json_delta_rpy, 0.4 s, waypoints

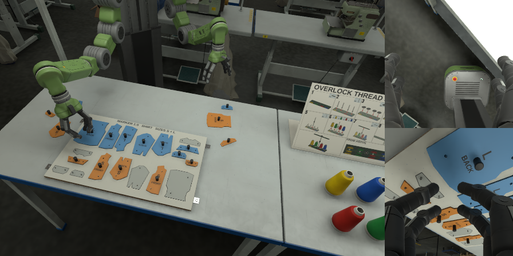R 500 -531 80, 33 8 -94, -28 96 -1, 24, tips 18 -20 146, 18 20 147, -18 20 147, -18 -20 147. L 467 195 85, 18 0 -98, 0 -100 0, 126, tips 18 74 147, 18 -74 147, -18 -74 147, -18 74 147. Base. Camera 1242 -521 826, -53 40 -75, 54 84 6

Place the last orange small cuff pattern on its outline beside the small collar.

{"right": {"position": {"x": -99.8, "y": -30.3, "z": -1.3}, "rotation": {"roll": 0.1, "pitch": 1.6, "yaw": 37.4}, "thumb": {"thumb_x": 0.0, "thumb_y": -0.7, "thumb_z": 0.0}, "index": {"index_x": 0.0, "index_y": 0.1, "index_z": 0.4}, "middle": {"middle_x": 0.0, "middle_y": 0.0, "middle_z": -0.1}, "ring": {"ring_x": 0.0, "ring_y": 0.6, "ring_z": 0.0}}, "left": {"position": {"x": 0.0, "y": -0.1, "z": 0.1}, "rotation": {"roll": 0.1, "pitch": 0.0, "yaw": 0.0}}}
